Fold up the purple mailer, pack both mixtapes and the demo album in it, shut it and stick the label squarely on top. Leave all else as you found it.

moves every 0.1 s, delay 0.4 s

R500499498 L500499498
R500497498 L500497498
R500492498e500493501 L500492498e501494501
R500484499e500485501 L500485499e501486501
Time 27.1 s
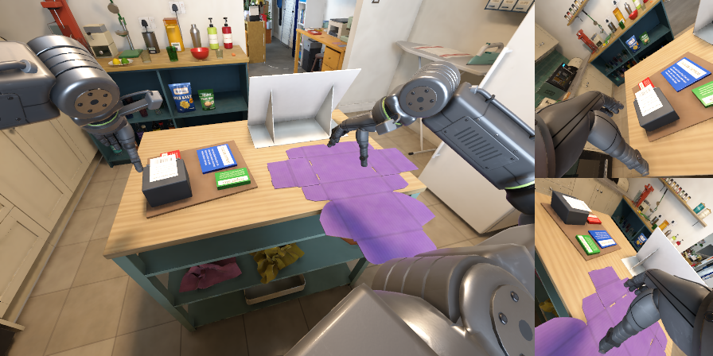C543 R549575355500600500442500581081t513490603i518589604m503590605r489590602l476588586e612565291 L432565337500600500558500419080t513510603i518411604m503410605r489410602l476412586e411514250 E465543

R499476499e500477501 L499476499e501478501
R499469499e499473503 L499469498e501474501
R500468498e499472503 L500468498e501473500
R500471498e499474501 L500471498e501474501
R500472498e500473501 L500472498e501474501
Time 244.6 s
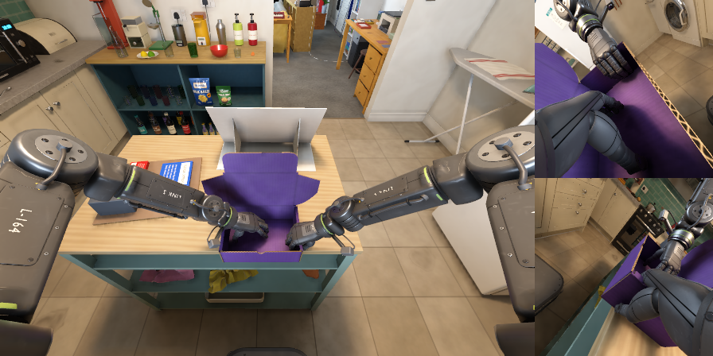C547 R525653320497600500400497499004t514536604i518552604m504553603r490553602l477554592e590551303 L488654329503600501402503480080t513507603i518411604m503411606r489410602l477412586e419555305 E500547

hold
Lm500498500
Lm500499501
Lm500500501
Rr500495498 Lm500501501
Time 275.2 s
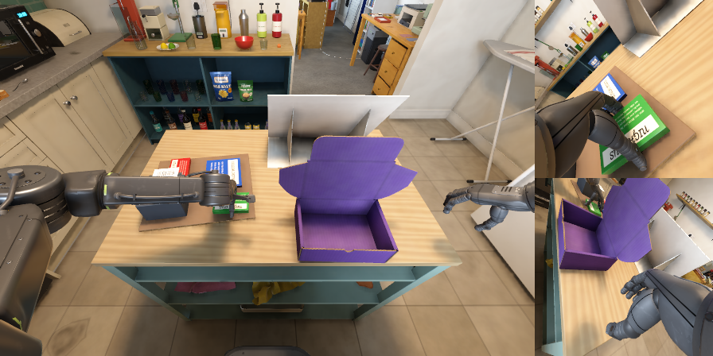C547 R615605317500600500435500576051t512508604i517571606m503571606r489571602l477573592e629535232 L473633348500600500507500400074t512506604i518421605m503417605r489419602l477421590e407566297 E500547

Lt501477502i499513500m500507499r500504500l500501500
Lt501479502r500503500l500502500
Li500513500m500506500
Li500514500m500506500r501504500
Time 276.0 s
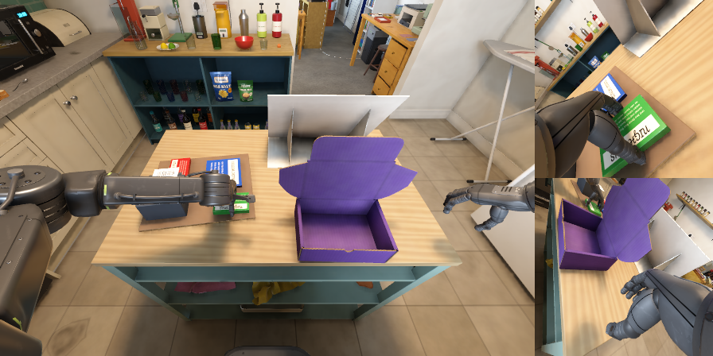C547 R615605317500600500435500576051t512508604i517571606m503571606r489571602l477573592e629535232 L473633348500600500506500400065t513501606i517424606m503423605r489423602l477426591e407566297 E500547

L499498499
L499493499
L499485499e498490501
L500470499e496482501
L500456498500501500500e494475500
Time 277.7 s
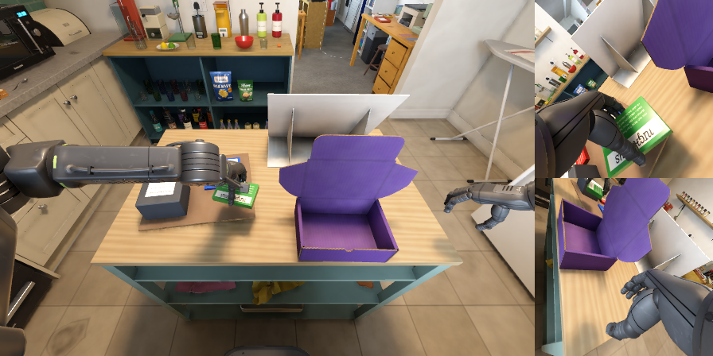C547 R615605317500600500435500576051t512508604i517571606m503571606r489571602l477573592e629535232 L481607339499600500473500404065t512502606i518425606m503424605r490425602l477426591e402551295 E500547

L518500476500525500500
L518499476500525499500
L518500475500525499500
L519499476499524500500e507493506
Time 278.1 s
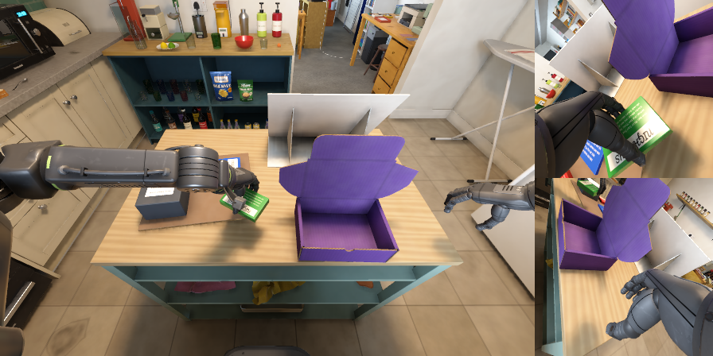C547 R615604317500600500435500576051t512508604i517571606m503571606r489571602l477573592e629535232 L488607331500600500444500417064t512502606i518425606m503424605r489425602l477427591e401550295 E500547

L524499479499524500500
L532499483499522500500
L545499490500520499500
L557499497500518499500
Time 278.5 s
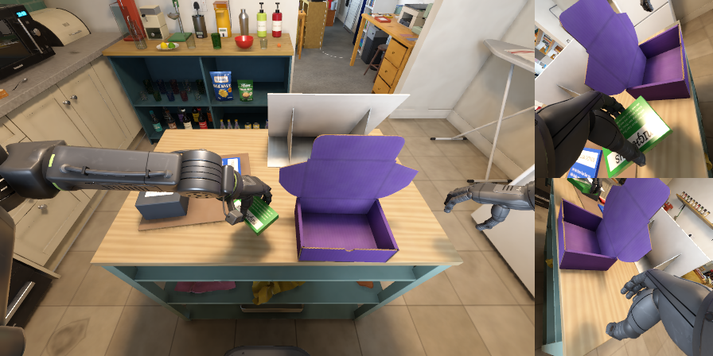C547 R615604317500600500435500576051t512508604i517571606m503571606r489571602l477573592e629535232 L494607323500600500423500436064t512502606i518425606m503424605r489425602l477427591e403550295 E500547

L566499501500517499500e563500527
L570499502500517500500e569501524
L571499503500516499500e570504519
L571500503501516499500e570507513
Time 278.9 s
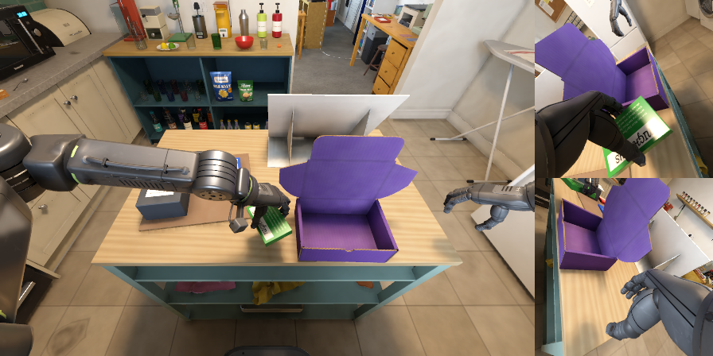C547 R615605318500600500435500576051t512508604i517571606m503571606r489571602l477573592e629535232 L504608317499600500409499458064t512502606i518425606m503424605r489425602l477427591e410549300 E500547

L570501503501515499500
L569504503501515499500t499482502
L563508502501514499500e564529497
L554511502501512499500e554537492
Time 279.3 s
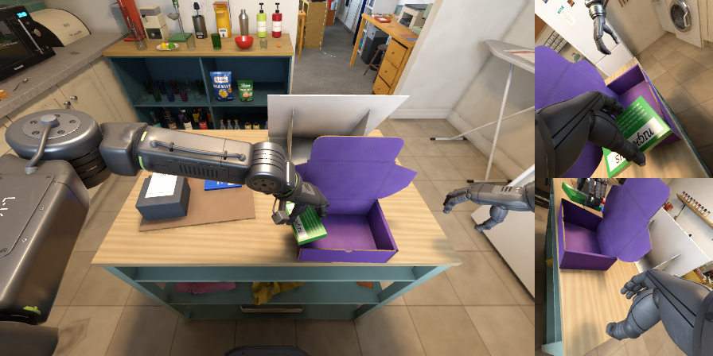C547 R615605317500600500435500576051t512508604i517571606m503571606r489571602l477573592e629535232 L527608318499600499403498478064t512502606i518425606m503424605r489425602l477427591e431549309 E500547

L536510501501508499500e538534492
L519506500e522522494
Le509513497
L500500500500500499500
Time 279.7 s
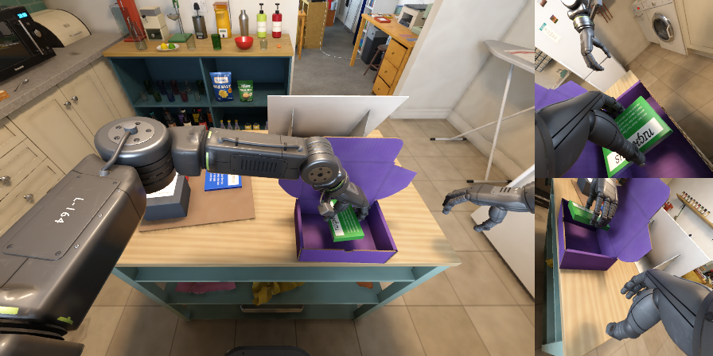C547 R615606317500600500435500576051t512508604i517571606m503571606r489571602l477573592e628535232 L550610320499600499400499495065t512502605i518425606m503424605r489425602l477427591e454555311 E500547

hold
hold
hold
L500501499
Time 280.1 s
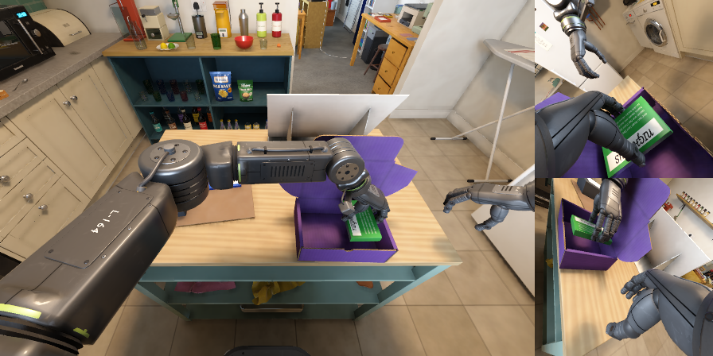C547 R615605317500600500435500576051t512508604i517571606m503571606r489571602l477573592e628535232 L559612320499600500400499503065t511502605i518425606m503424605r489425602l477427591e463562309 E500547

L500505498
L502513498t501482502r500503500
L502522498501499500500
L502534498e506526493
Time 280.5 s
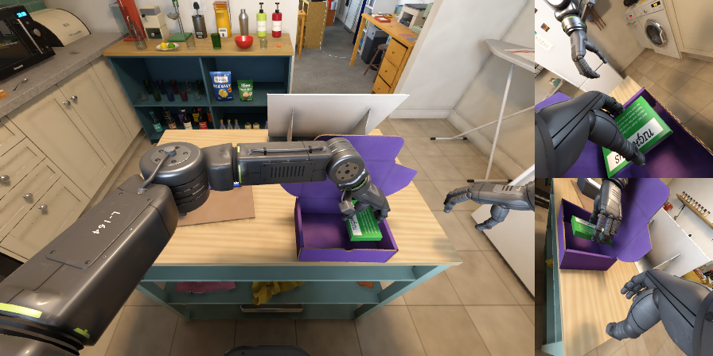C547 R615605317500600500435500576051t512508604i517571606m503571606r489571602l477573592e628535232 L559612321500600500400500503065t511502605i518425606m503424605r489425602l477427591e463563308 E500547

L501541498e506532491
L500543498e506532490
L499538499e506525491
L499529499e505517493
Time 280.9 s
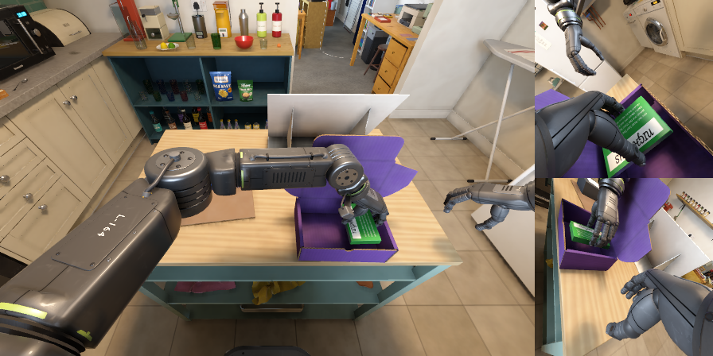C547 R615605317500600500435500576051t512508604i517571606m503571606r489571602l477573592e628535232 L560615320500600500400500502064t512502606i518425606m503424605r489425602l477427591e464565308 E500547

L498519499e503512495
L499510499e503505497
hold
hold
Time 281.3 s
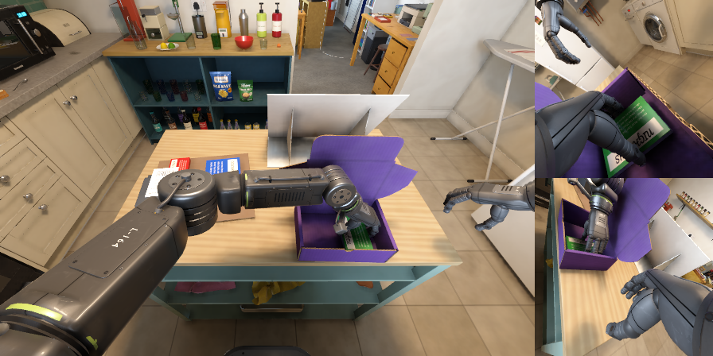C547 R615605317500600500435500576051t512508604i517571606m503571606r489571602l477573592e628535232 L561631320499600500400499502064t512502606i518425606m503425605r489425602l477427591e466575305 E500547

hold
hold
L498503499t500491501i500506500m500502500r500502500
Lt500501500i500501500m500501500r500501500
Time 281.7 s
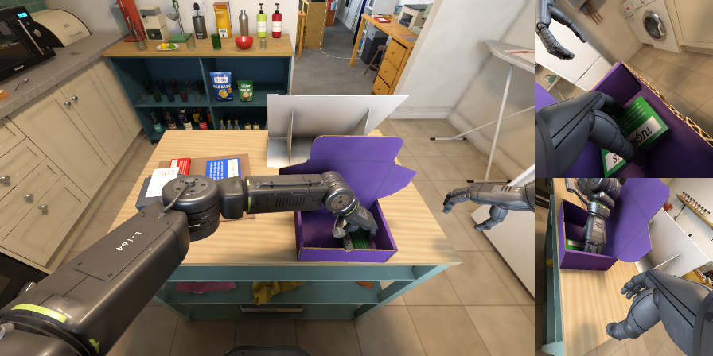C547 R615605318500600500435500576051t512508604i517571606m503571606r489571602l477573592e628535232 L561634321499600501400499502065t512503605i518425606m503424605r489425602l477427591e467578304 E500547

Li500499500m500499500r500499500l500499500
Lt500501500i500498500m500498500r500498500
Lt500501500i500498500m500497500r500497500l500497500
Li500497500m500497500r500497500l500497500
Lm500497500
Li500499500m500497500
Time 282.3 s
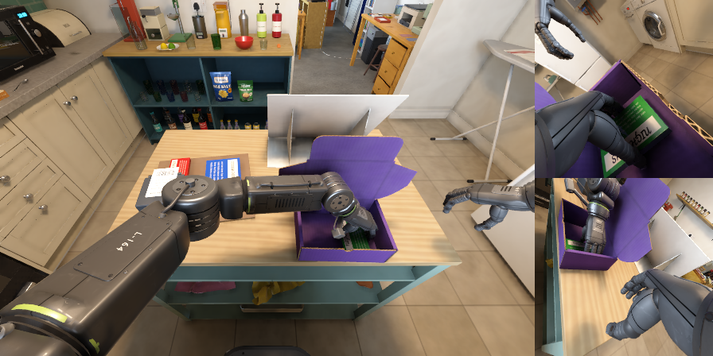C547 R615605318500600500435500576051t512508604i517571606m503571606r489571602l477573592e628535232 L561635321499600500400499502069t512506605i518424606m503424605r489424602l477427591e467578304 E500547

hold
Lt500498500
Lt500497501
Lt500496501
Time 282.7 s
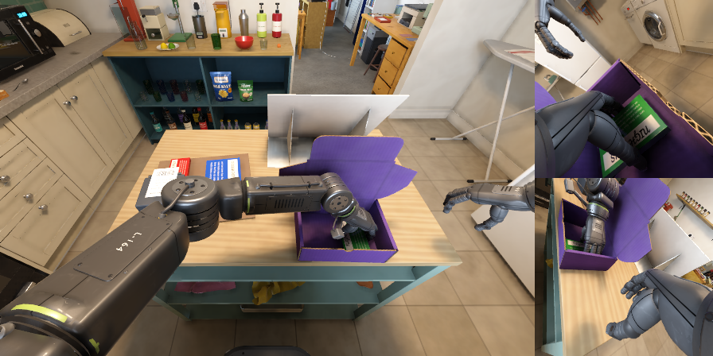C547 R615605317500600500435500576051t512508604i517571606m503571606r489571602l477573592e628535232 L561635320500600500400500502073t512506604i518421606m503421605r489421602l477423591e466578304 E500547

hold
hold
Lm500501500
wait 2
Lt500498500
hold
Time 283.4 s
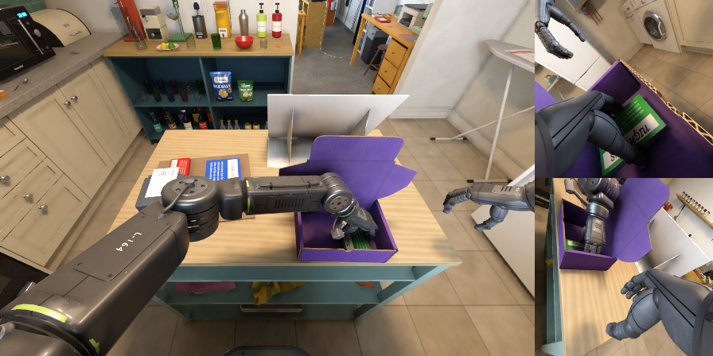C547 R615605317500600500435500576051t512508604i517571606m503571606r489571602l477573592e628535232 L561635320500600500400500502070t512503605i518421606m503420605r489421602l477423591e466578304 E500547

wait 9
Lt500498500
hold
Lt500497500
Lt500496500
hold
hold
Lt500498500
Li500501501
hold
Li500502501
hold
hold
hold
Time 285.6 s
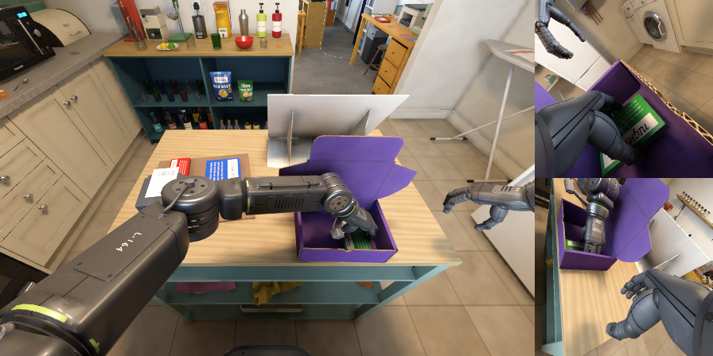C547 R615605317500600500435500576051t512508604i517571606m503571606r489571602l477573592e628535232 L561635320500600500400500502067t513500605i518420606m503420605r489421602l477423591e466578304 E500547

Lt499498501
Li500502500
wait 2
Li500502500
Lt500498500
hold
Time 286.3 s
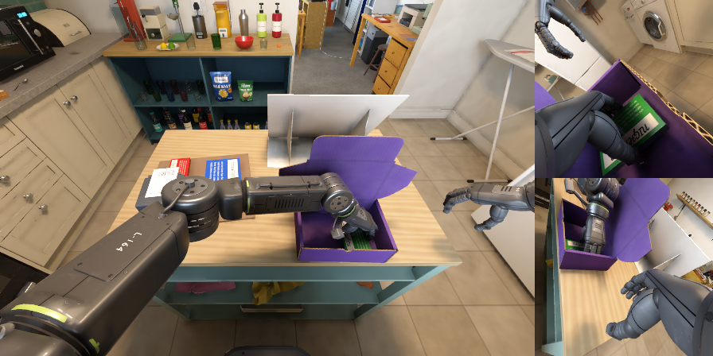C547 R615605317500600500435500576051t512508604i517571606m503571606r489571602l477573592e628535232 L561635320500600500400500502067t512500605i518420606m503420605r489421602l477423591e466578304 E500547

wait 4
L499492499
L499481499
L499464499
L499448499
L493441498
L484444498e483470511
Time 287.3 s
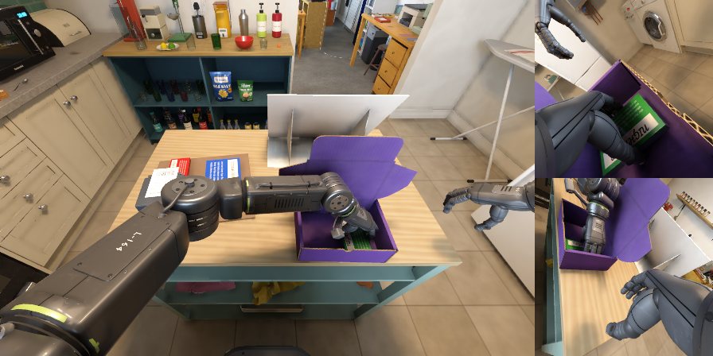C547 R615605317500600500435500576051t512508604i517571606m503571606r489571602l477573592e628535232 L561634320500600500400500502067t512500605i518421606m503420605r489421602l477423591e466578304 E500547

L468458496e468476511
L450474496501499500500i499502499e451484509
L436487495e438492505
L429494494501499500500i499502500
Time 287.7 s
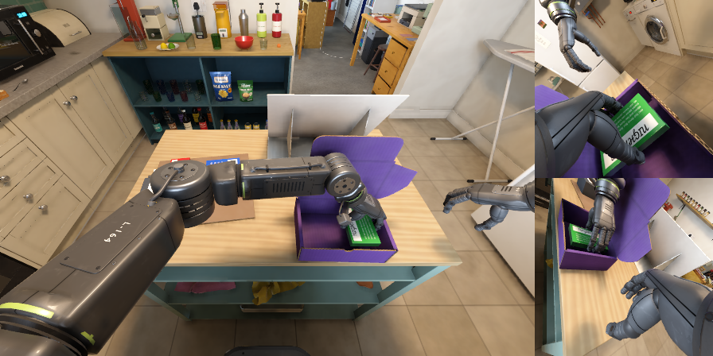C547 R615605317500600500435500576051t512508604i517571606m503571606r489571602l477573592e628535232 L560618320500600501400500501067t512500605i518421606m503420605r489421602l477423591e464571307 E500547

L427497494501500501500
L427498493501499501500
L427498493501499501500
L427498493501499501500i501502501e431496478
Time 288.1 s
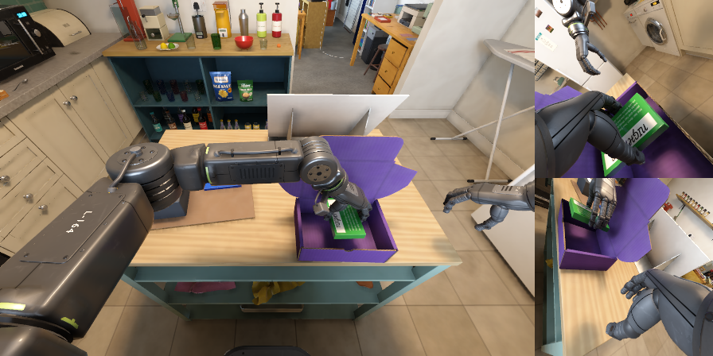C547 R615605317500600500435500576051t512508604i517571606m503571606r489571602l477573592e628535232 L544609319500600502400500501067t512500605i517421605m503420605r489421602l477423591e450565310 E500547

L427498497502499501500e436493474
L429498502
L432499512502499501500
L437499525503498501500
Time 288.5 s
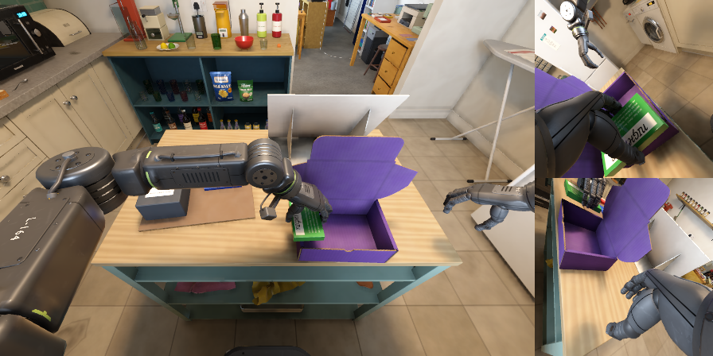C547 R615605317500600500435500576051t512508604i517571606m503571606r489571602l477573592e629535232 L521608317500600504400500499067t512500605i517421605m503420605r489421602l477423591e427564307 E500547

L441500536504498501500
L443500543505498501500
L444500545505498501500
L444500545505497501500
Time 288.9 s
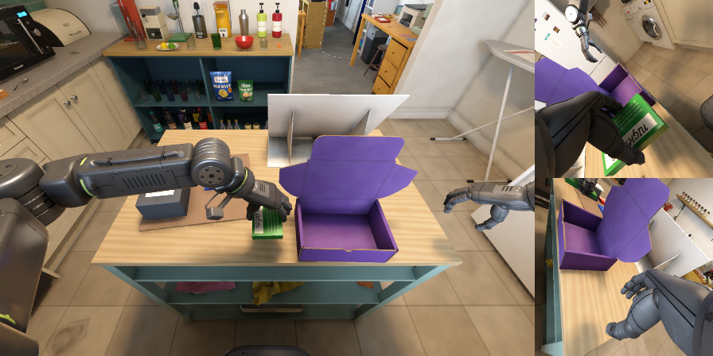C547 R615605317500600500435500576051t512508604i517571606m503571606r489571602l477573592e629535232 L498607319500600507400500498067t512500605i518421606m503420605r489421602l477423591e406562297 E500547

L444500545505497501500e486498486
L444500545506497501500e490497490
L444499545506497501500t501498500
L444499545506497501500
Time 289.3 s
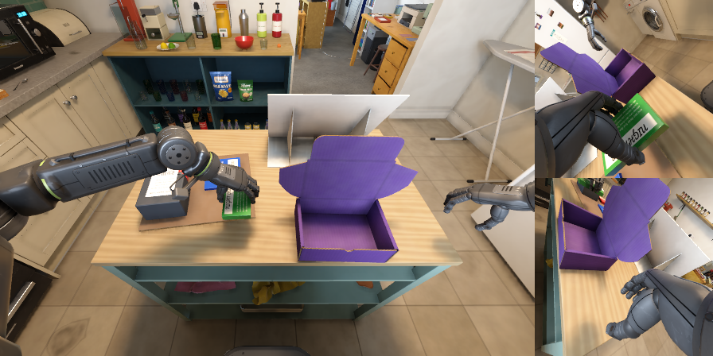C547 R615605317500600500435500576051t512508604i517571606m503571606r489571602l477573592e629535232 L479607333499599512400499496067t512500605i518421606m503420605r489421602l477423591e396562289 E500547

L445499545506497500500i499502500
L445500545506497500500
L445500545506497501500t500498500
L445500545505497501500i500502500
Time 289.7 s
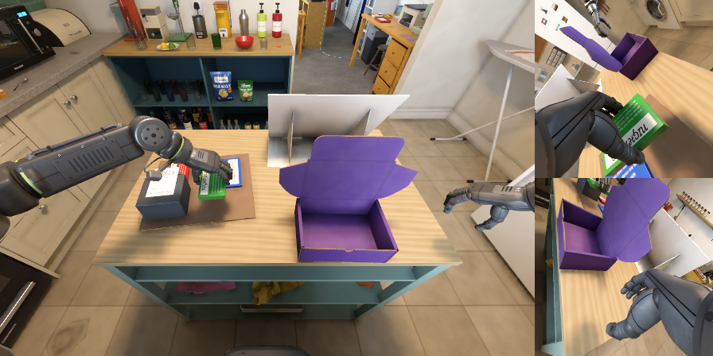C547 R615605317500600500435500576051t512508604i517571606m503571606r489571602l477573592e629535232 L461608349498598518400499493067t512500605i518421606m503420605r489421602l477423591e392562285 E500547

L447505543505497501500t499498500
L451515540505497501500
L457526535505498501500
L465536529504498501500
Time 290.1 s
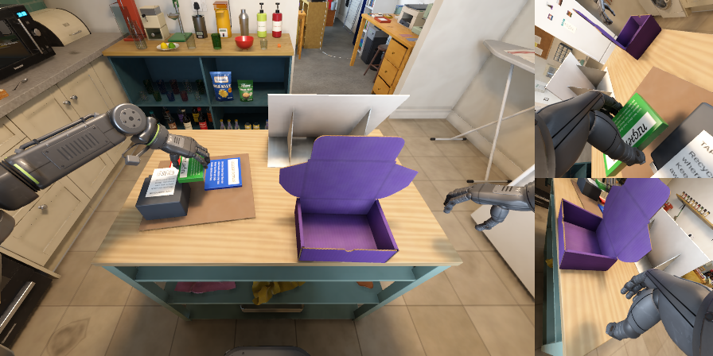C547 R615605317500600500435500576051t512508604i517571606m503571606r489571602l477573592e629535232 L443608364497597524401500489067t513500605i517421606m503420605r489421602l477423591e392563285 E500547

L474536521503498501500
L485527512
L493514505
L498505501
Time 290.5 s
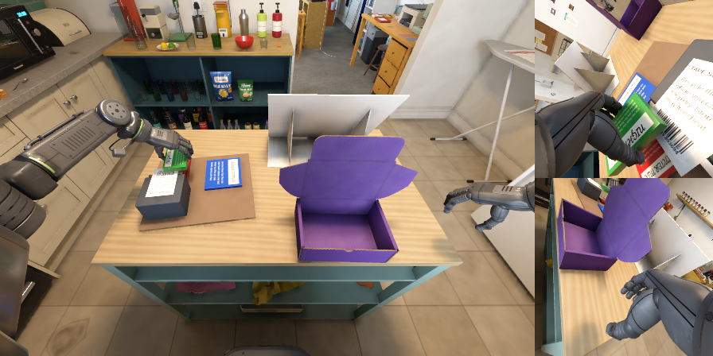C547 R615605317500600500435500576051t512508604i517571606m503571606r489571602l477573592e629535232 L428611376497596528401501487067t512500605i517421606m503420605r489421602l477423591e399565291 E500547

L499501499501500501500
L500500499
hold
hold
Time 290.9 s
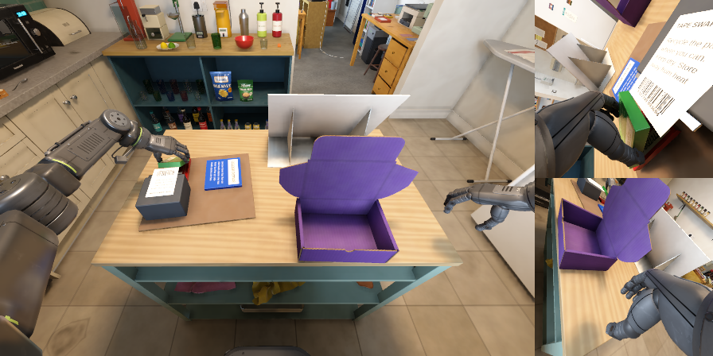C547 R615605317500600500435500576051t512508604i517571606m503571606r489571602l477573592e629535231 L421621382496595530401501486067t512501605i517421606m503420605r489421602l477423591e406569295 E500547

hold
Li500501500
L501499498
hold
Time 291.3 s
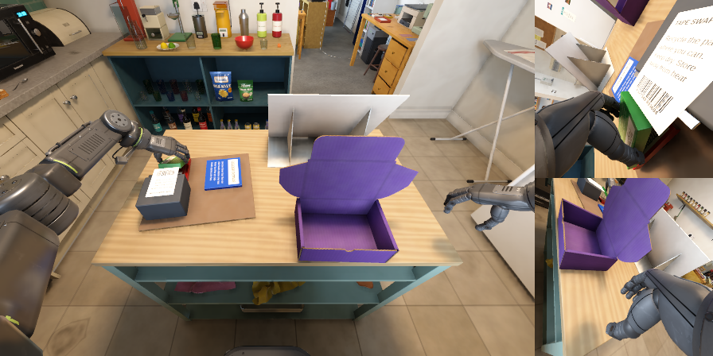C547 R615605317500600500435500576051t512508604i517571606m503571606r489571602l477573592e629535232 L421622382496595530401500486067t512501605i517421606m503420605r489421602l477423591e406569296 E500547

Li501501501
hold
hold
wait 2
Li499501500
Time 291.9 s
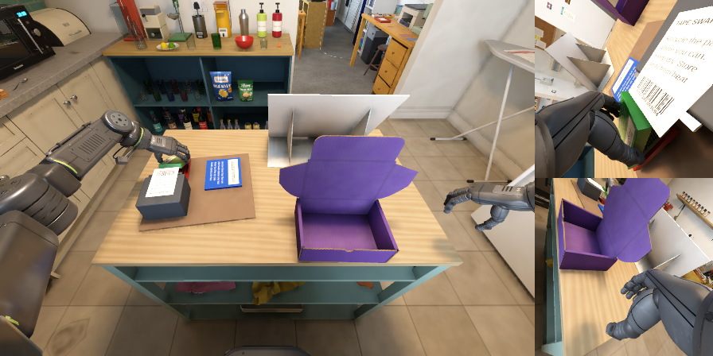C547 R615605317500600500435500576051t512508604i517571606m503571606r489571602l477573592e629535232 L421622382495595530401500486067t512500605i518421606m503420605r489421602l477423591e406569295 E500547

hold
hold
Lt500498500i499502500
hold
hold
